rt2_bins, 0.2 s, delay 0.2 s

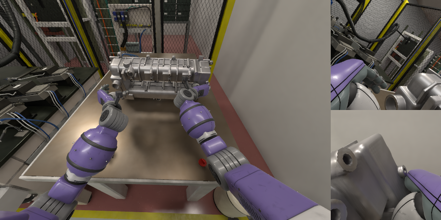R 707 -159 1044, 96 0 -27, 0 -100 0, 33, tips 16 30 123, 22 77 125, 5 78 126, -12 78 122. L 571 261 1083, 95 -13 -27, -17 -97 -14, 87, tips 15 4 124, 21 -98 126, 4 -97 126, -13 -98 122. Base. Head 3 45. Camera 129 4 1395, 71 4 -70, 5 -100 0

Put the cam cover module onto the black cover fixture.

0 128 128 128 128 128 128 207 128 128 128 128 128 128 128 128 128 128 128 128 141 135 122 119 121 137 25 128 128 128 128 128 128 128 128 128 128 128 128 128 128 128 128 128
